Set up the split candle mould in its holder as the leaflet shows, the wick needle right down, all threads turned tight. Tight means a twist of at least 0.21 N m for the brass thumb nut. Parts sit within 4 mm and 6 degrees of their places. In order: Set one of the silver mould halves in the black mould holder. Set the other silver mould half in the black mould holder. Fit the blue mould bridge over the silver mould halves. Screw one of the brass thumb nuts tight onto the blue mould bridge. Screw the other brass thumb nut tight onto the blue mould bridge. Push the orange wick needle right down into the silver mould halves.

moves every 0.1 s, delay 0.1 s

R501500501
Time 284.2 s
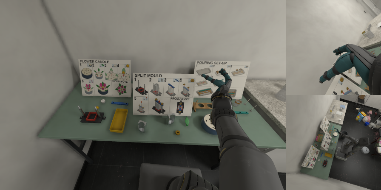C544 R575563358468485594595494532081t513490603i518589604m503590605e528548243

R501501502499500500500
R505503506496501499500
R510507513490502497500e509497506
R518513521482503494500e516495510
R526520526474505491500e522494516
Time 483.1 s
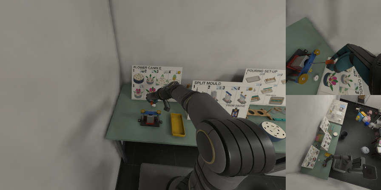C544 R509621366507594533405496532005t513526604i513548606m505538552e535546273

R500510500
R500522500
R500531500
R501533501
R500532501499500501500
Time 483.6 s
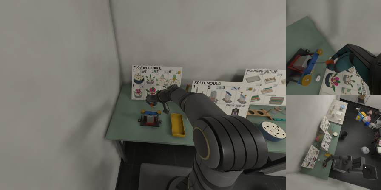C544 R509628366507594533405496532005t513526604i513548606m505538552e533547276

R501530500
R501526500
R501521500
R501518500
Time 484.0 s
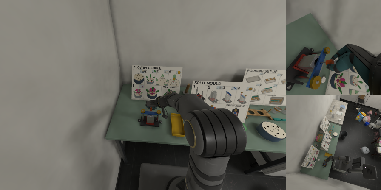C544 R509639366507594533405496532005t513526604i513548606m505538552e531549282

R501515500
R500511500
hold
R501501500
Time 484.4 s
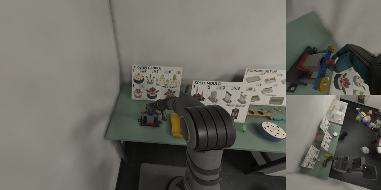C544 R509643366507594532405496532005t513526604i513548606m505538552e530550284

hold
hold
Rt500506499i501493498
R500500500t499500500i500499500
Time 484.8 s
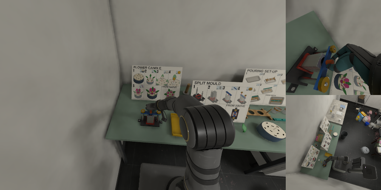C544 R509644366507594533405496532005t513526604i513548606m505538552e530550284

Rt500499500i500501500
Rt501499500i500502500
R501499501t501498500i500502500
R501496501t501498500i500503500
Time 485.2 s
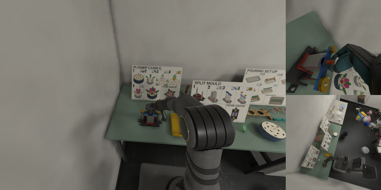C544 R509644366507594533405496532008t513524604i513551606m505538552e530550284

R501486500t500492500i499510500m500499504
R501475498t500487500i500515499m500499503
R503464492500499503500t500489500m500499506
R505460486499499506500t500495500m500500505
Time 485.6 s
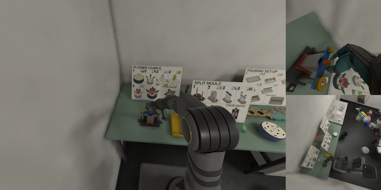C544 R509638365507594533405496532022t513515605i513561606m505537555e532548279

R508460480499499509500i500503500m500500505
R509463477498499509500m500500504
R508469479498498509500
R506476483498498507500m500500502
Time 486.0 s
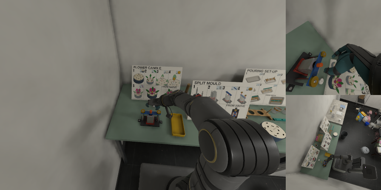C544 R511625358497595532406487531027t513512605i513567605m505537561e539545269

R504485490
hold
hold
hold
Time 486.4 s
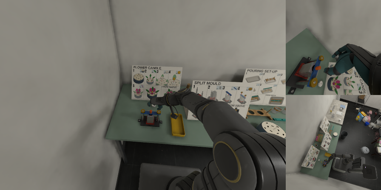C544 R512620355492595530406483530027t513512605i513567605m505537562e541545265

hold
hold
hold
hold
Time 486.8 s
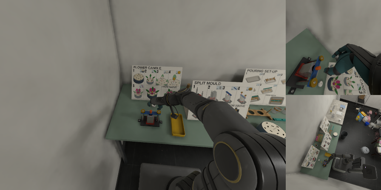C544 R512620355492595530406483530027t513512605i513567605m505537562e541545265

hold
hold
hold
hold
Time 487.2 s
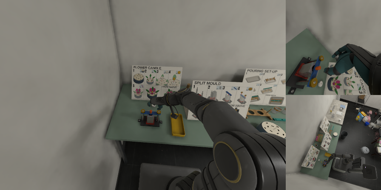C544 R512620355492595530406483530027t513512605i513567605m505537562e541545265

done
